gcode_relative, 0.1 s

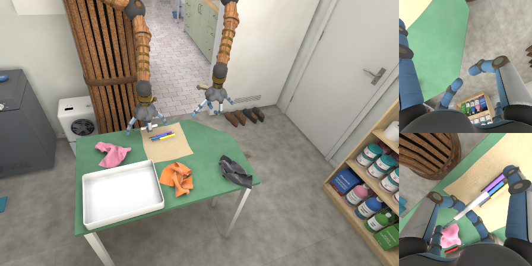R 393 137 905, -1 0 -100, 100 10 -1, 9, tips 0 -14 162, 115 0 177, 0 14 162, -116 0 177. L 405 549 969, 0 0 -100, -98 -17 0, 26, tips 0 23 163, 146 0 158, 0 -23 163, -146 0 158. Base. Camera 1378 15 1860, -64 30 -70, 34 94 9

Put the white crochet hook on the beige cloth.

T1 G91 G1 X3.1 Y14.7 Z-0.1 A-0.1 B0.0 C-0.4 S0.0
T2 G91 G1 X0.0 Y0.0 Z0.0 A0.0 B0.0 C0.0 S26.4
